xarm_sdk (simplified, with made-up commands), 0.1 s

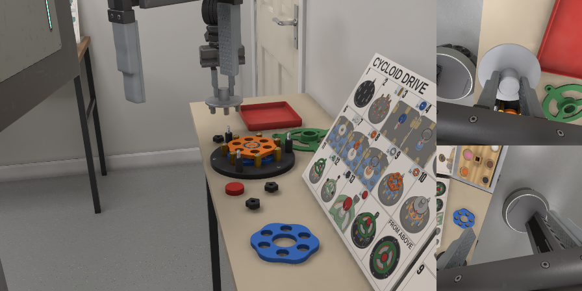R 394 -203 378, 0 0 -100, -66 -76 0, 110. L 337 600 117, 0 -1 -100, 97 24 0, 29. Base. Camera 491 -701 511, -12 91 -38, 99 11 -5
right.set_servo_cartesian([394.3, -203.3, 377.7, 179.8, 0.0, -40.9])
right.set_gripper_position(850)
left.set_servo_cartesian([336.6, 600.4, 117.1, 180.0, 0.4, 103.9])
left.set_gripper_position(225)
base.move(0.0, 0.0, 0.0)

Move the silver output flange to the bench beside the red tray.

right.set_servo_cartesian([394.7, -203.2, 377.6, 179.8, -0.1, -40.9])
left.set_servo_cartesian([321.8, 630.7, 86.2, 179.9, 0.0, 104.0])
left.set_gripper_position(2)
base.move(-0.1, 0.0, 0.0)
